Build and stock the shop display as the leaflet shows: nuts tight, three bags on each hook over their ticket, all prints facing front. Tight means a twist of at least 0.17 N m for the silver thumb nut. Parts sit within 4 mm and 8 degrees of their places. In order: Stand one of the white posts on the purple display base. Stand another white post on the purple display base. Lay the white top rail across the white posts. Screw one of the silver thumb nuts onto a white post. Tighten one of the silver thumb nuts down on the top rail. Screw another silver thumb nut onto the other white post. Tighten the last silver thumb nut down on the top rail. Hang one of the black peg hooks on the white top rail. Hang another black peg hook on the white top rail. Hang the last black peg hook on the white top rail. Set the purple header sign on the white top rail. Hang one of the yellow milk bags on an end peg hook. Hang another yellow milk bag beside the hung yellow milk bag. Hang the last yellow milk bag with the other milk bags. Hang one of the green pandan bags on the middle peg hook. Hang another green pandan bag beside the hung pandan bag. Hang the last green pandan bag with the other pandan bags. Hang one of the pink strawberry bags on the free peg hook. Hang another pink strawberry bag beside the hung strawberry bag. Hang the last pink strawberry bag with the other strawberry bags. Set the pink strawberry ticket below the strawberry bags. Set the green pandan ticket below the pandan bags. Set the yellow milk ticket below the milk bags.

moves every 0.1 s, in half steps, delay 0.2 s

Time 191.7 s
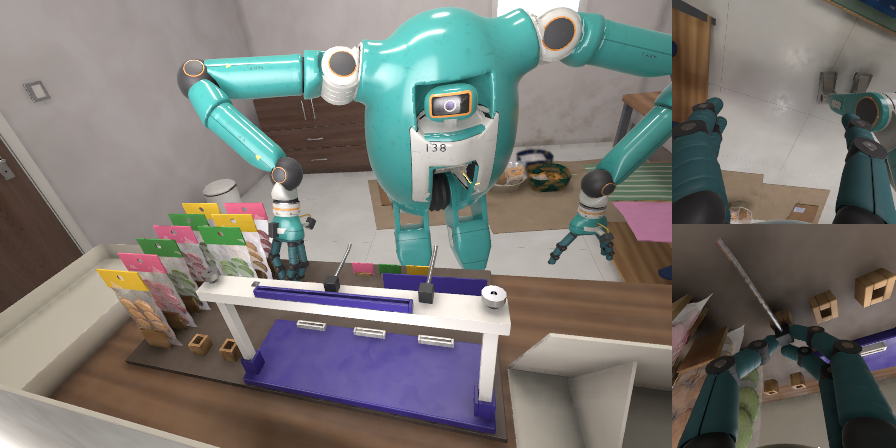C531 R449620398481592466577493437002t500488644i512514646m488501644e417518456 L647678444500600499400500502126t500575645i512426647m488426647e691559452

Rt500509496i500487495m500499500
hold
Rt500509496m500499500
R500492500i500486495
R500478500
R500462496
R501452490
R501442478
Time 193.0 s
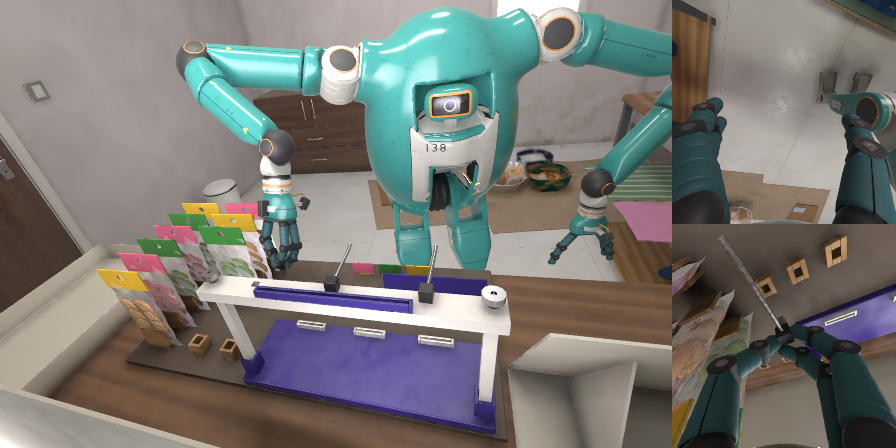C531 R450599389482592465577491437001t500488644i512514647m488500644e419509460 L647678444500600499400500502126t500575645i512426647m488426647e691559452

R509426428493500491500
R509426430493500491500
R507426430492500493500
R509428430494498494500i500485494e506500464
R509428430494500494500
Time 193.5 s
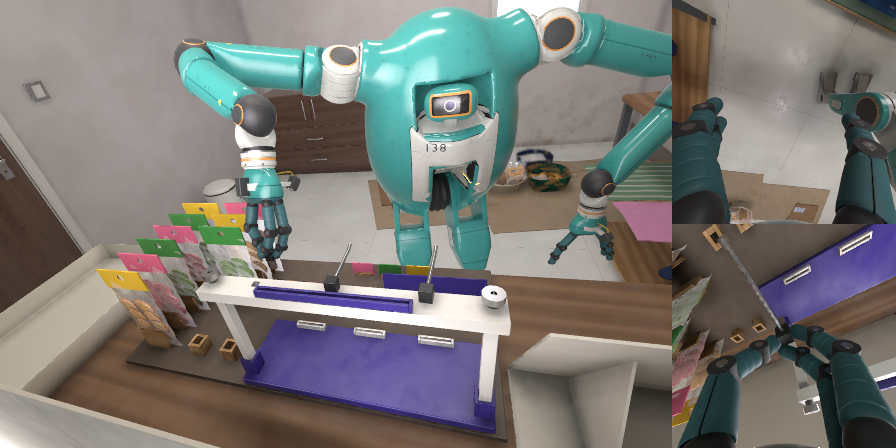C531 R452581372489591460576482438001t500488644i512514647m488500644e419509456 L647678444500600499400500502126t500575645i512426647m488426647e691559452

R509428430492500493500
R506440436492500493500
R504456444494500494500
R503478450
R501502454
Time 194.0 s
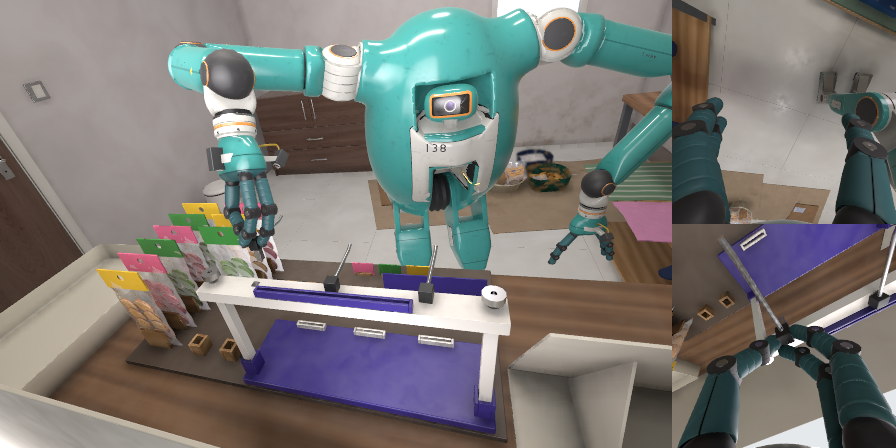C531 R455561352496589455575473440001t500488644i512514647m488500644e422510443 L647678444500600499400500502126t500575645i512426647m488426647e691559452

R499514460498500500500
R498516472
R499512484
hold
R500502498
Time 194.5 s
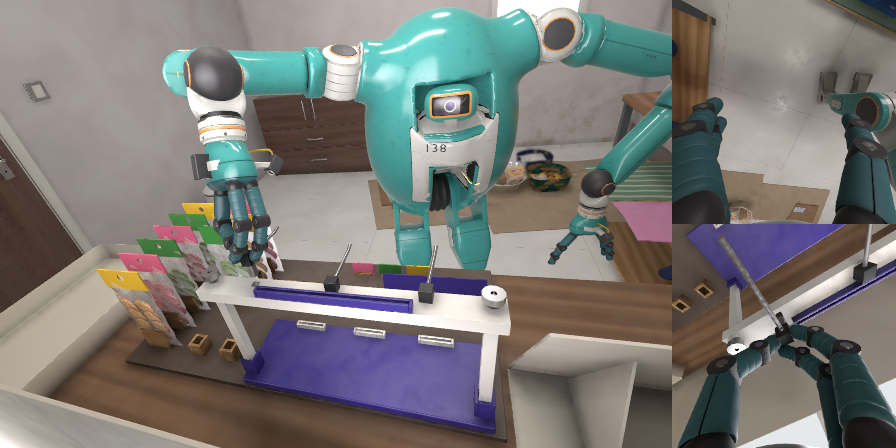C531 R456561342498589454574471440001t500488644i512514647m488500644e424514436 L647678444500600499400500502126t500575645i512426647m488426647e691559452

Rt500509497i500484493m500499500
hold
R500502502
R498506502
R498508502498498498500
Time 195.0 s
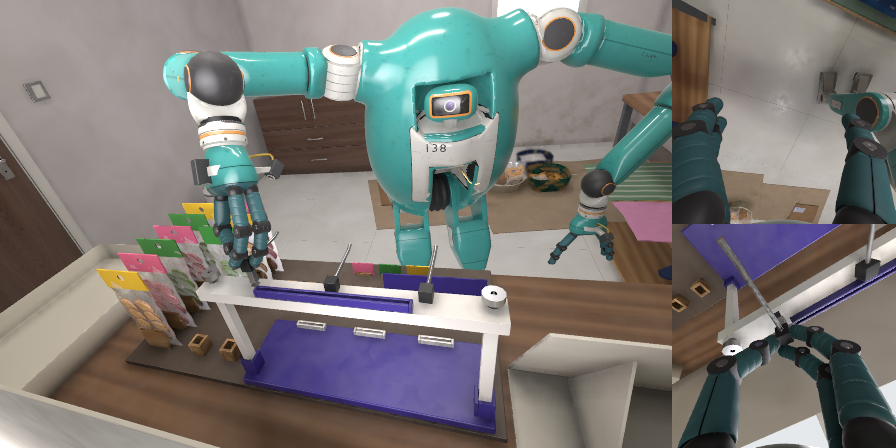C531 R456562342497589454574471440002t500488644i512513646m488500644e424514435 L647678444500600499400500502126t500575645i512426647m488426647e691559452

R498510502
R498508504498500500500
R500504504498500500500
R498502504
R498502504
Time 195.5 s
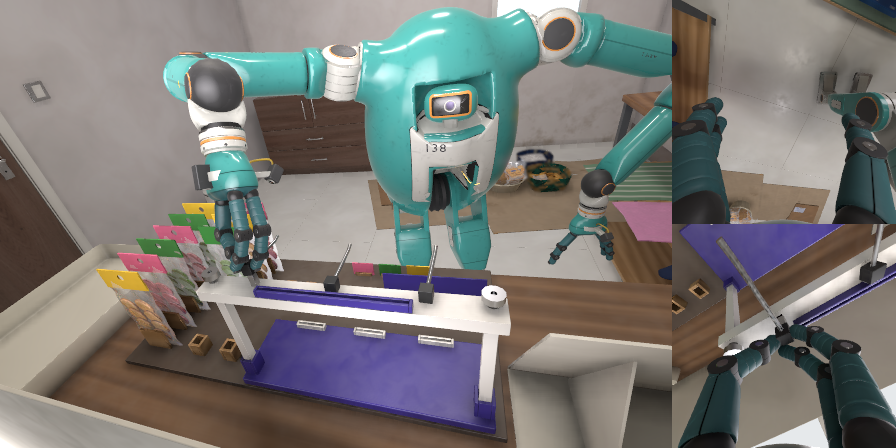C531 R455564342498588452575469441002t500488645i512513646m488500644e423514437 L647678444500600499400500502126t500575645i512426647m488426647e691559452

R498502502504500502500
R502504498508500505500
R504506494512500507500
R503508492514500507500
R503508492514500507500
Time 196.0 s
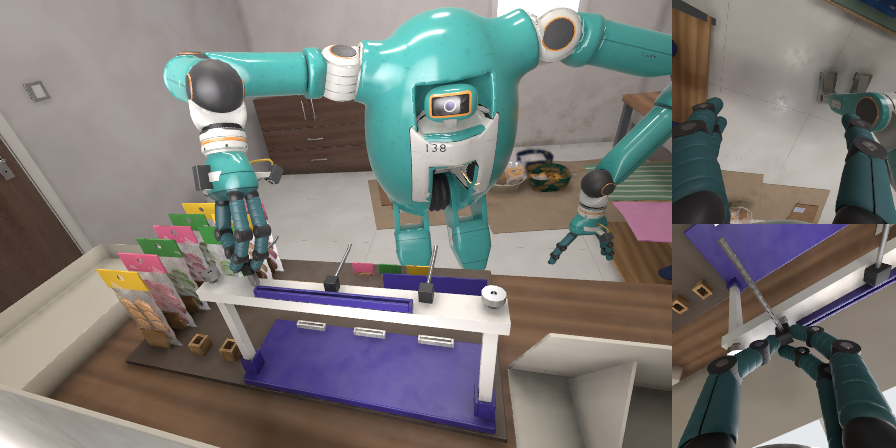C531 R455564343497589455575472440002t500488645i512513646m488500644e424514436 L647678444500600499400500502126t500575645i512426647m488426647e691559452

R502508496512500505500
R502508496508500505500
R502510498
R500512498504500502500
R500512500t500510496i500483492
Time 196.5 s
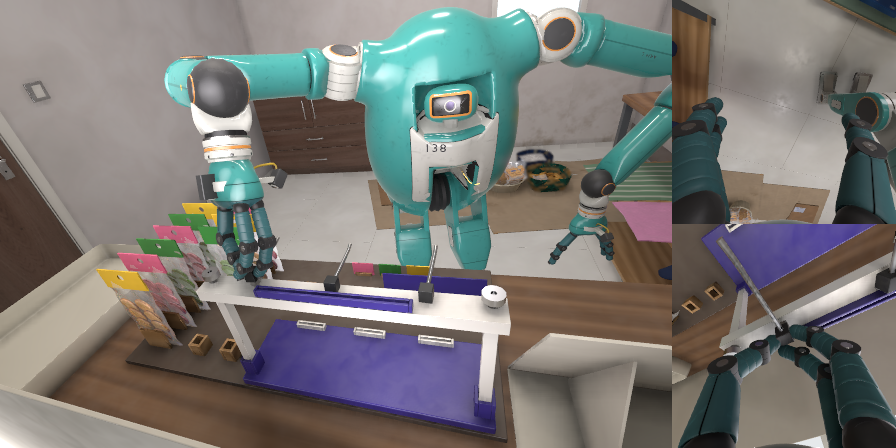C531 R456567341492593465576483438002t500488645i512513646m488500644e427516428 L647678444500600499400500502126t500575645i512426647m488426647e691559452

R500508500
R500504500
R500504500t500512495i500482492
Rt500514494i500480491m500497499
Rt500515493i500479490m500496498
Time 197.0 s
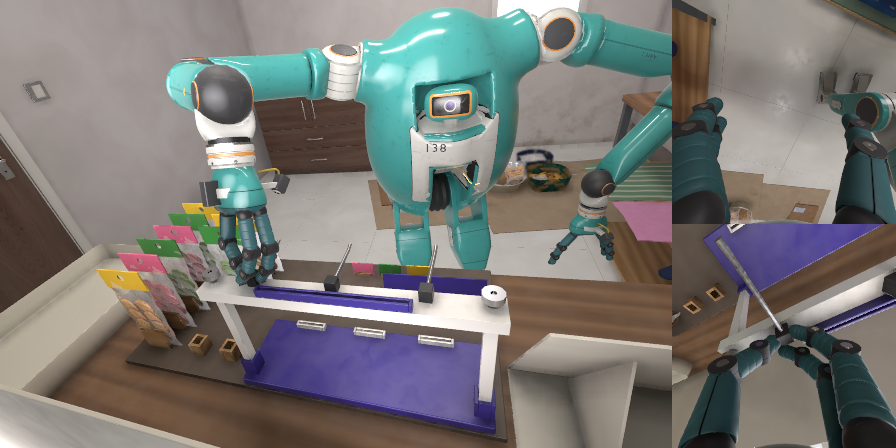C531 R456569341491594466577484438001t500488645i512513646m488500644e427517428 L647678444500600499400500502126t500575645i512426647m488426647e691559452

Rt500508497i500489496m500498499
R500502500t500499500i500499500m500501500
Rt500498500i500501500m500502500
Rt500497500i500502500m500503500
R500500500t500496500i500503499m500505500
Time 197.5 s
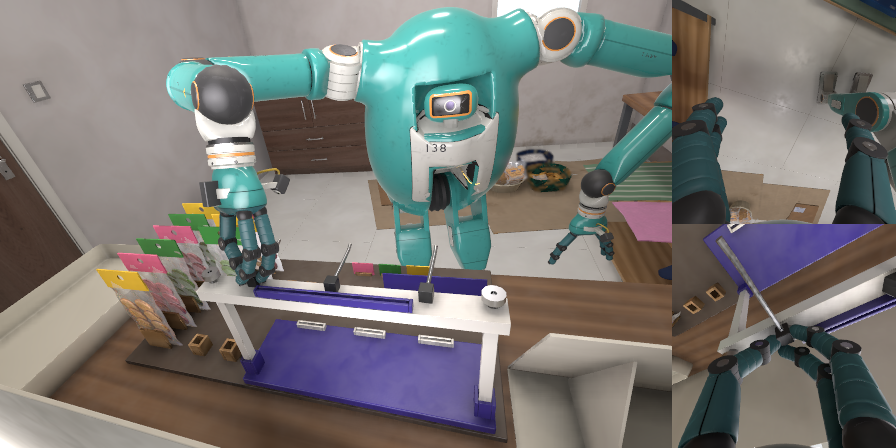C531 R456569341491594466577484438003t500488645i512515647m488501644e427517428 L647678445500600499400500502126t500575645i512426647m488426647e691560452

Rt500494500i500505499m500512501
Rt500496501i500505500m500515502
Ri500502500m500512502
Ri500499501
R500492500i500498500m500503501
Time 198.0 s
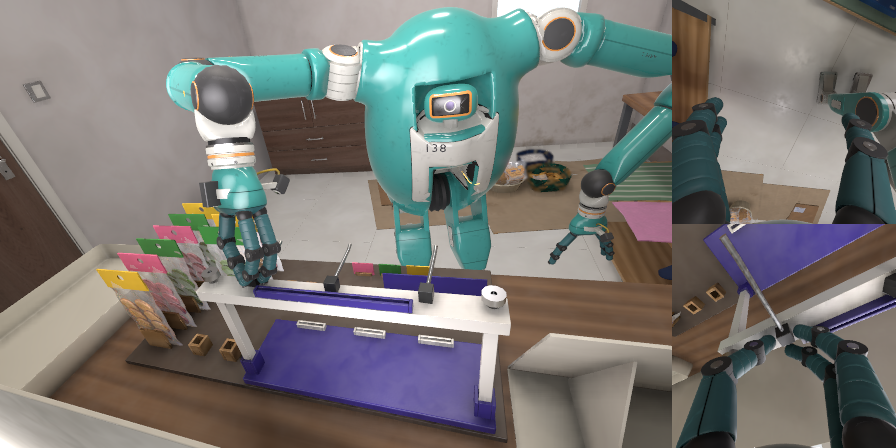C531 R456569341492594466577484438018t500481645i512520646m488513645e427517428 L647678444500600499400500502126t500575645i512426647m488426647e691559452

R502476502
R512466507500506500500t500502499e504482500
R529468512502512498500t500506498i500496499m500497499
R551478517504518494500t500502500i500499500m500499500
R573492525505526492500t500505499i500496499m500496499
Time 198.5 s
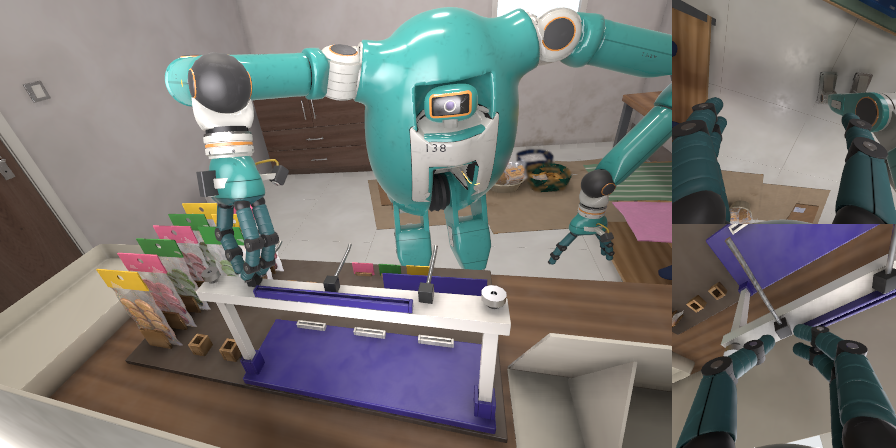C531 R457563342491594466575484435018t500482645i512518646m488517646e428514427 L647678444500600499400500502126t500575645i512426647m488426647e691559452

R584498530505532492500t500498501i500500501m500500501
R590500530507534490500
R590500530507536490500
R590502530507536490500e535496456
R590508530507534490500e537498456
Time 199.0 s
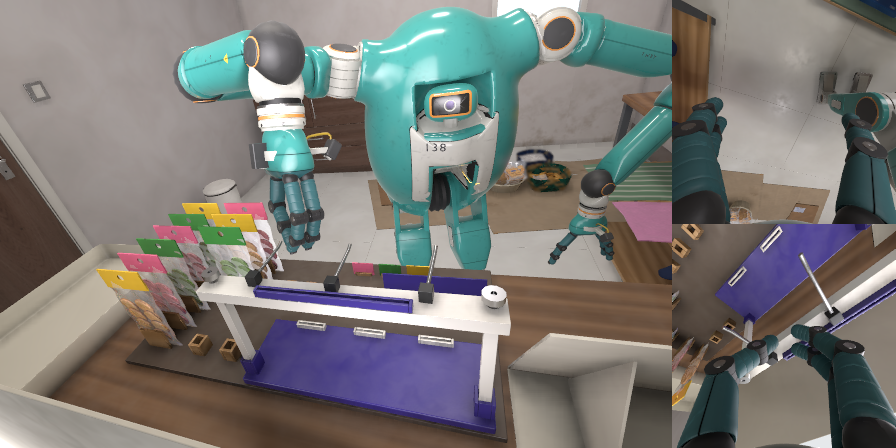C531 R478562350490596474554483417015t500484645i512516647m488516647e434514418 L647678444500600499400500502126t500575645i512426647m488426647e691559452

R590516530507534490500e539502456
R588528532507534490500
R588536534505534490500
R586548534507534492500
R582554531507532492500
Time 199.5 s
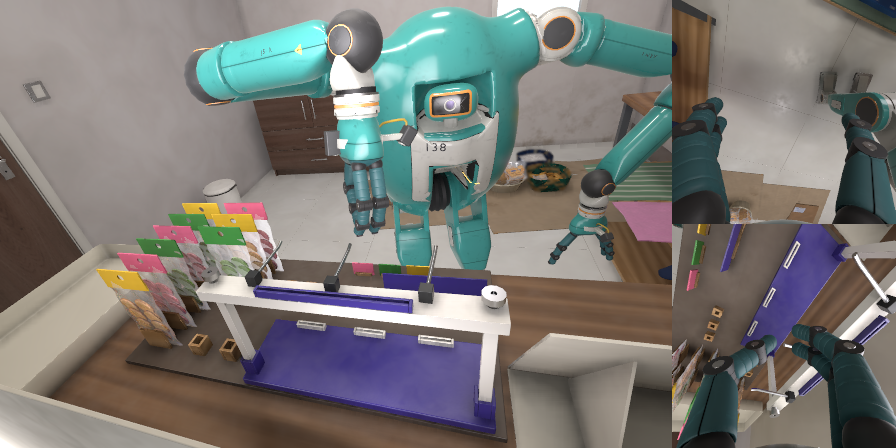C531 R500565358491598481526484405016t500483645i512517647m488516647e443514409 L647678444500600499400500502126t500575645i512426647m488426647e691559452

R578558531505530492500
R578558533505530490500
R580560533505530490500e548532467
R578560531505528492500
R572564529505526492500
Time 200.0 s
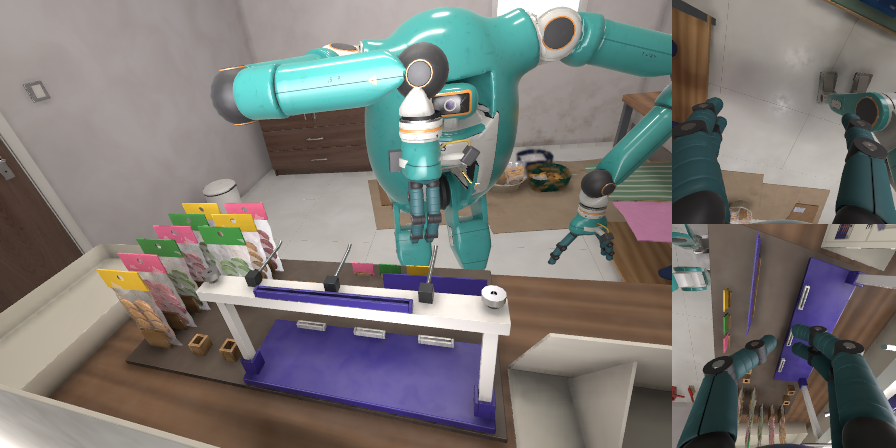C531 R524581368494599490493489401016t500483645i512517647m488516647e458524396 L647678444500600499400500502126t500575645i512426647m488426647e691559452

R565572524505524492500
R549574517502520494500
R529570510502512496500
R514556505500506498500
R504540502
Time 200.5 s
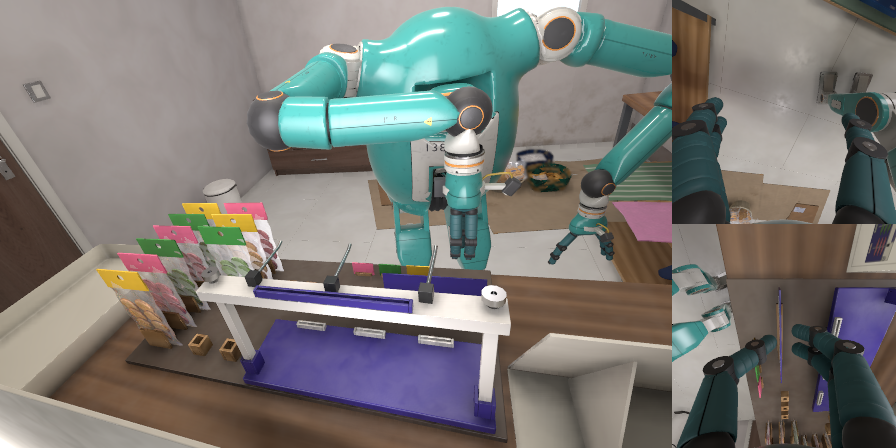C531 R540598374497600494473494404016t500483645i512517647m488516647e468535392 L647678444500600499400500502126t500575645i512426647m488426647e691559452

R502522500
R500510500
hold
hold
hold
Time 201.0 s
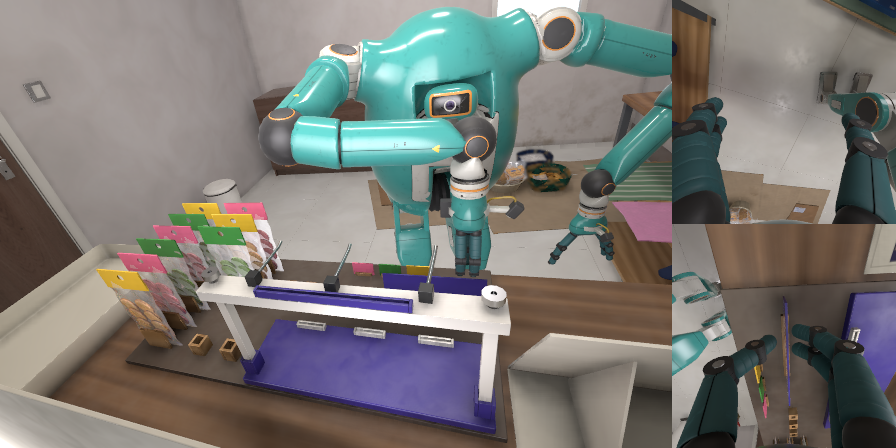C531 R542608375498600494470494405016t500483645i512517647m488516647e470541392 L647678444500600499400500502126t500575645i512426647m488426647e691559452

R498510498
R498520496498498502500
R498528496496498502500
R500528496
R500526496498500500500
R500520496498500502500
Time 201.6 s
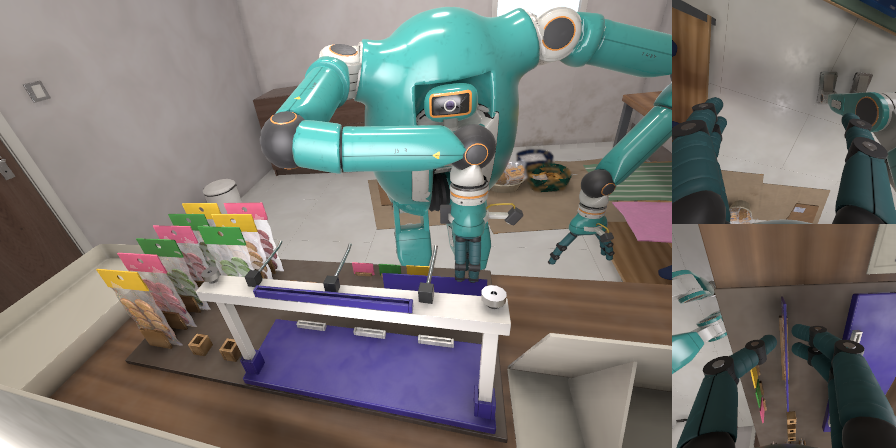C531 R541612374497600493471492405016t500483645i512517647m488516647e471543392 L647678444500600499400500502126t500575645i512426647m488426647e691559452

R498512498498500502500
hold
hold
Rt500504500i500495500m500495500
Rt500505500i500494500m500494500
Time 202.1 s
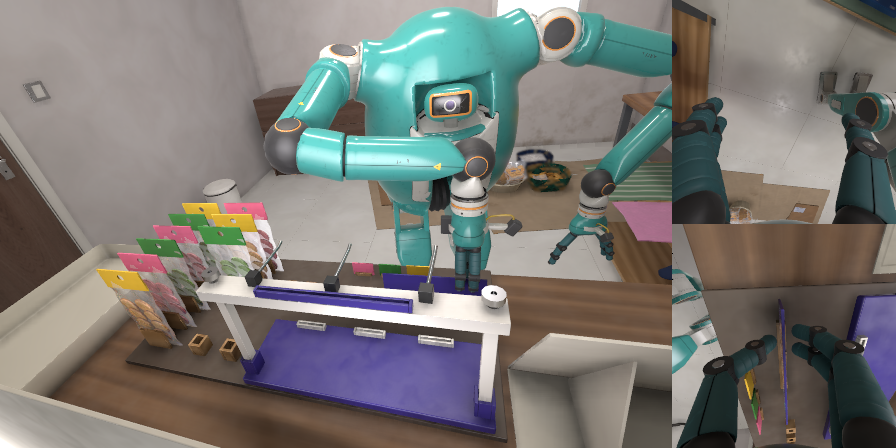C531 R541616373496600491471491405016t500483645i512517647m488516647e471545392 L647678444500600499400500502126t500575645i512426647m488426647e691559452

Ri500494500
Rt500505500i500494499m500494499
Rt500505500i500494499m500494499
Rt500505500i500494500m500494500
Rt500501500i500498500m500498500
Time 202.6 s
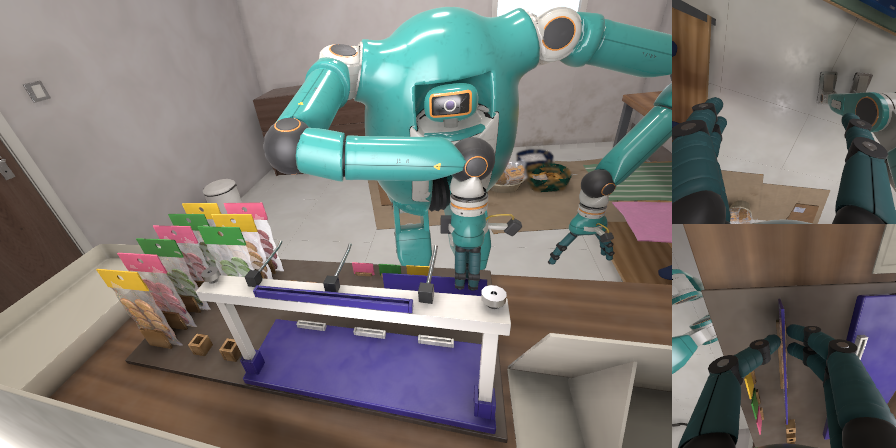C531 R541616373497600491471491405003t500489645i512510647m488509647e471545392 L647678444500600499400500502126t500575645i512426647m488426647e691559452

Rt500505497i500497498m500497498
Rt500509495i500494496m500494496
Rt500513493i500491495m500492495
Rt500512494m500492496
R502498500
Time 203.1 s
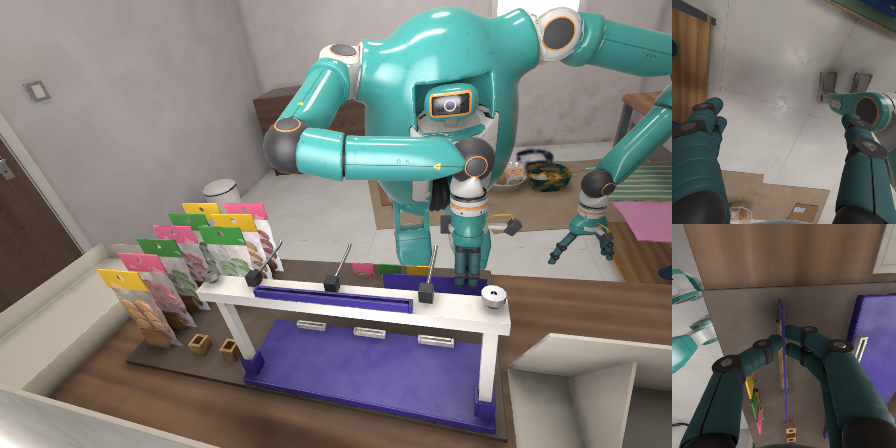C531 R541616373497600491471491405000t500491645i512507646m488507646e471545392 L647678444500600499400500502126t500575645i512426647m488426647e691559452

R502486500t500511495m500492497e500486498
R500472500e498478498
R500462500e496474498
R500454500
R500434498
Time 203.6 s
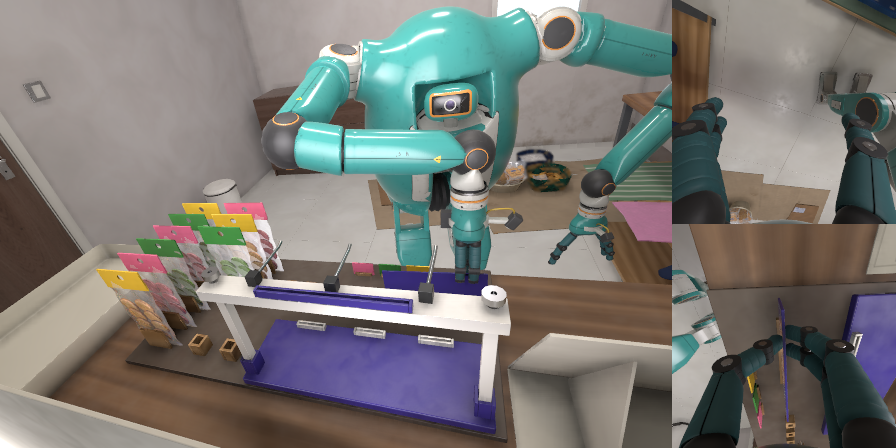C531 R541612373497600491471491405000t500492645i512507646m488507646e471542392 L647678444500600499400500502126t500575645i512426647m488426647e691559452

R496412496
R491402491498500502500
R481400485498500504500
R472400476496502506500
R464404470494502506500e481436509
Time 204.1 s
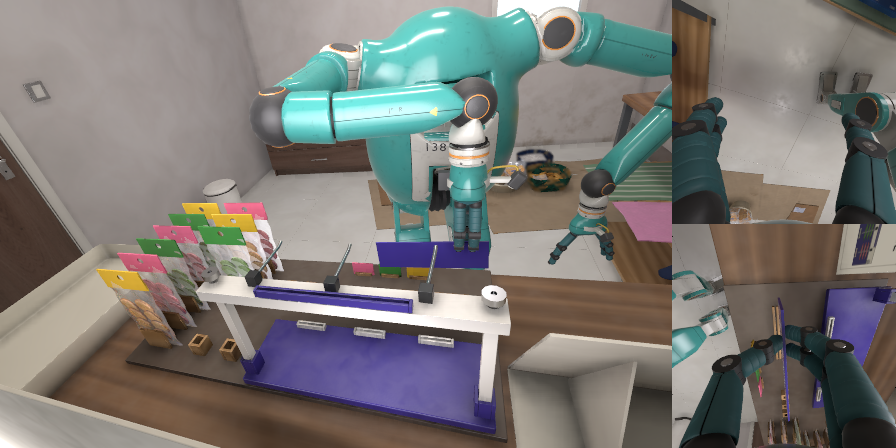C531 R539588372496599490471489405000t500492645i512507646m488507646e468529392 L647678444500600499400500502126t500575645i512426647m488426647e691559452

R462406469494500506500
R460406469495500508500
R460404465493502508500
R456410461493502508500
R451420455491500507500
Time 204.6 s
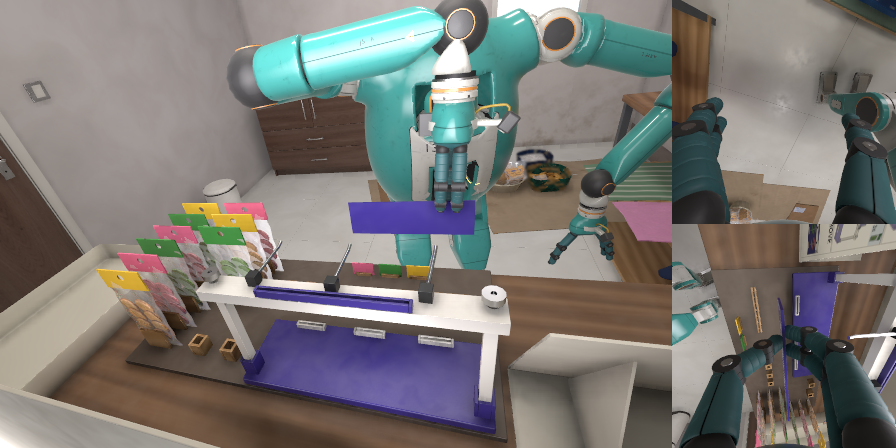C531 R530564364491598485471483406000t500492645i512507646m488507646e465516394 L647678444500600499400500502126t500575645i512426647m488426647e691559452

R444434444491500509500
R436456434491502509500
R435478428489502509500
R437496426489500509500i500492497m500491496
R441504430491500507500e494500506
